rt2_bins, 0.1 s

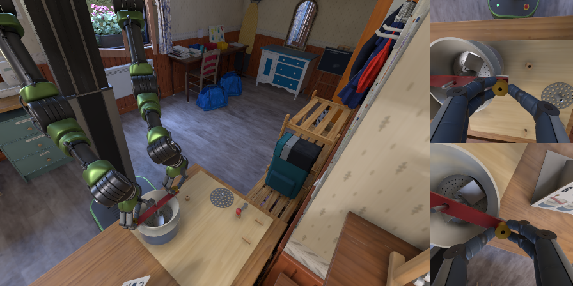R 636 -148 976, 7 -10 -99, 61 -79 12, 17, tips 0 -17 144, 12 17 146, -12 16 146. L 615 45 976, -1 -13 -99, -1 99 -13, 17, tips 0 18 145, 12 -16 146, -12 -16 146. Base. Camera 1083 -253 1654, -53 58 -62, 70 71 7

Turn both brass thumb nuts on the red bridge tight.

0 128 128 128 128 128 89 252 128 129 127 128 127 127 128 127 128 128 128 128 128 128 98 252 128 128 128 128 128 128 128 129 127 128 128 128
